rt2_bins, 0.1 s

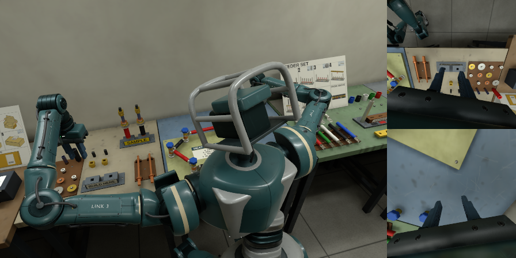R 485 -408 77, 0 0 -100, 92 40 1, 47. L 372 449 267, -1 -1 -100, 43 90 -1, 33. Base. Camera -346 306 822, 72 -31 -62, -43 -90 -6

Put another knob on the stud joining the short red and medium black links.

0 128 128 128 128 128 128 145 128 128 128 128 128 128 179 127 129 118
